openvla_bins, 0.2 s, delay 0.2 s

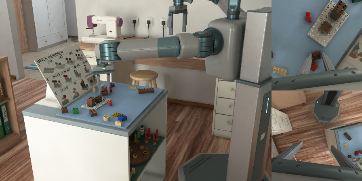R 274 -387 1964, 2 93 36, -72 26 -64, 128. L -189 7 1802, 2 93 36, -97 11 -23, 41. Camera 685, -2 -93 -36

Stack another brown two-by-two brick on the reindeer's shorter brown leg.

128 128 128 128 128 128 255 128 128 128 128 128 129 3
